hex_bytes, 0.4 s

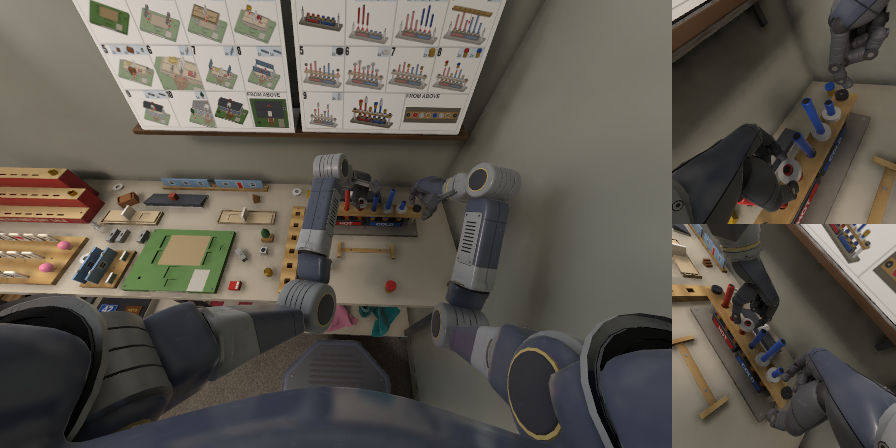R 240 518 401, 0 100 0, -38 0 93, 28, tips 15 17 125, 15 76 125, 6 44 74, -10 40 66, -22 39 59. L 82 563 470, 10 99 -6, -53 0 -85, 19, tips 15 -22 124, 15 -69 126, 7 -45 63, -10 -43 55, -22 -42 51. Base. Camera 700, 0 83 56, 100 0 0

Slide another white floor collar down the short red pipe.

800800800800800800B708008008008008008008008008008008008008008008007DA7FE94380E7F1804F4A800800800800800800800800800800800800800800800800800800
